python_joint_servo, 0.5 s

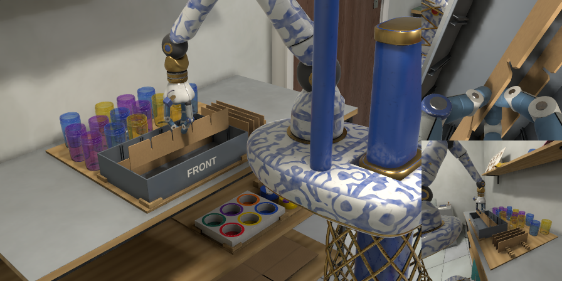R joints -36 26 -13 118 12 38 15, 418 176 149, -2 3 -100, 100 -1 -2, 0, tips 0 -8 146, 5 5 145, -6 5 145. Torso joints 588. Base. Camera -712 1105 803, 66 -61 -43, -70 -72 -5
arm.servo_j([-0.620, 0.452, -0.220, 2.052, 0.208, 0.668, 0.266])
arm.gripper.move(0.000)
arm.move_thumb(0.000, -0.008, 0.146)
arm.move_index(0.005, 0.005, 0.145)
arm.move_middle(-0.006, 0.005, 0.145)
torso.move(0.588)
base.move(0.000, 0.000, 0.000)

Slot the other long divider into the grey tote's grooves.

arm.servo_j([-0.640, 0.486, -0.225, 2.039, 0.195, 0.659, 0.292])
arm.gripper.move(0.016)
arm.move_thumb(0.000, 0.010, 0.135)
arm.move_index(-0.015, -0.008, 0.129)
arm.move_middle(0.014, -0.008, 0.129)
